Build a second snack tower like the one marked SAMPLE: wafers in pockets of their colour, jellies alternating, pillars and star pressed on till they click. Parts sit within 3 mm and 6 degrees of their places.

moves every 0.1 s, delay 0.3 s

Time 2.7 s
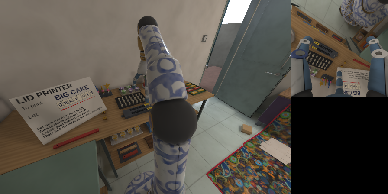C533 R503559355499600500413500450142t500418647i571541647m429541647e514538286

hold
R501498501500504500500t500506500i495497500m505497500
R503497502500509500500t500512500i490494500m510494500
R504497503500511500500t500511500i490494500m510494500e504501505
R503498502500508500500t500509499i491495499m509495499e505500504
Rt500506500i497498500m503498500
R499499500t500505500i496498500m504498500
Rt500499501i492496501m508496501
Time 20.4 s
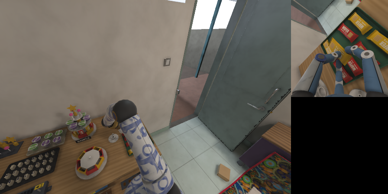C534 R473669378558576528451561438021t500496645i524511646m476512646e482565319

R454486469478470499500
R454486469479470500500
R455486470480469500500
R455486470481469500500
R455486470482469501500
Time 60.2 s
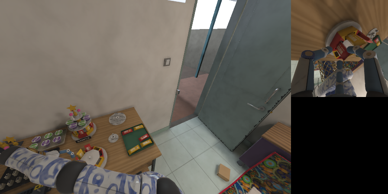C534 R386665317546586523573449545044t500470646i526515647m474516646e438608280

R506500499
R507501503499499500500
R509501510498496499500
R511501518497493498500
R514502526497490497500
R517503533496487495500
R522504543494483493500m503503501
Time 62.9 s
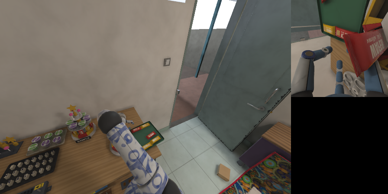C534 R468675399559569542423564501043t500470647i525515646m474515647e466579318

R512504498491489494500
R508503498494493497500i499500500
hold
R501500498500499500500
hold
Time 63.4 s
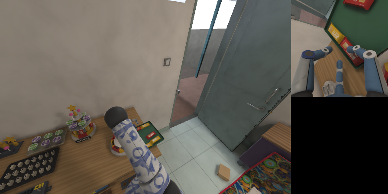C534 R478678399556570544442571459044t500470647i527515646m474515647e472575320

hold
R508499502499501501500
R517497506498503502500
R531496512497505505500
R540497515496506507500
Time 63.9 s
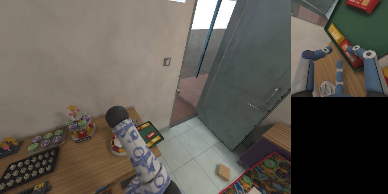C534 R479679399555571544444571456044t500470647i526515646m474515647e473574320

R534501513496505506500
R520504507497504503500
R509504502499502501500
hold
hold
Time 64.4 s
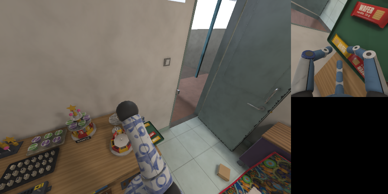C534 R494678405552578535435563457044t500470647i526515646m474515647e483572326

hold
R501508498
R501515497500500501500
R501516497
R501513497
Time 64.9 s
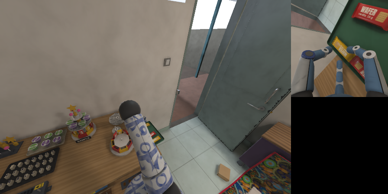C534 R496679406552579533434562457044t500470647i526515646m474515647e485572328

R501509498
Rt500503500i498499500m501505502
Rt500506500i496498501m503505503
R504505499i496498500
Rt500506500i496497500m500505502
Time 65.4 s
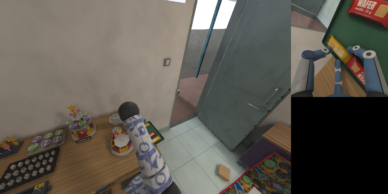C534 R496684406551579534433561458040t500470647i526515646m476507644e484575330

Rt500506500i500500499m497506502
Rt500506500
Rt500506500
Rt500506500
Rt500506500i499501500
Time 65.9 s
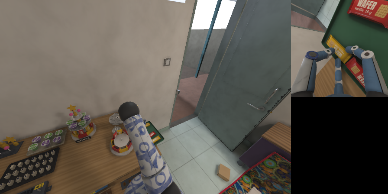C534 R496685406551579534433561458031t500479647i524513647m480507645e484575330

Rt500506500i500501500
Rt500506500
Rt500506500
Rt500506500
Rt500502498i496499499m502503501
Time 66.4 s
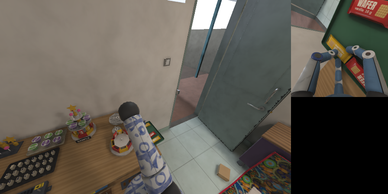C534 R496685406551579534433561458026t500488647i525514647m480507645e484575330

Rt500502497i494498498m504502500
Rt500502498i493497498m505502500
hold
hold
hold
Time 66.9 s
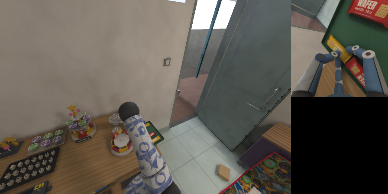C534 R496685405551579534433561457020t500495645i525513646m481507645e484576330

Rm504503500
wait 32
Rt500499500m503502500
Rt500492502i496500500m500504501
Rt500480502i499502500m495507501
Rt500477501i501503500m493508501
Rt500482500m492509502
Ri501502500m492510503
Rm491511503
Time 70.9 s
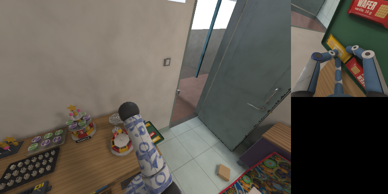C534 R496685405551579533433561457028t500483647i525513646m480506644e484576330

Rm490512503
Rm490513504
Rm490514504
Rm490515504
Rm490516504
